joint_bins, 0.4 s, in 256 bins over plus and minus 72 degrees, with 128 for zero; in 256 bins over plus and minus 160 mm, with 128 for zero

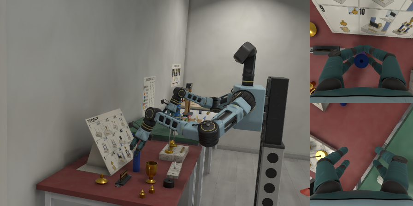R joints 48 49 -41 102 63 -84 94, 560 -232 163, 37 20 -91, 54 -84 3, 60, tips 19 -38 131, 19 38 131, -19 38 131, -19 -39 131. L joints 42 51 -38 92 -129 79 -64, 587 330 106, 41 0 -91, 1 -100 0, 0, tips 19 9 126, 19 -2 123, -19 -22 130, -19 22 130. Torso joints 642. Base. Camera 120 1843 587, 24 -96 -14, -97 -25 6

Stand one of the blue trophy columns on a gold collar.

128 128 128 128 128 128 128 137 128 128 128 128 128 128 128 128 128 128 128 128 129 128 128 128 128 129 128 60 128 135 131 128 117 133 128 116 134 128 139 134 128 128 128 128
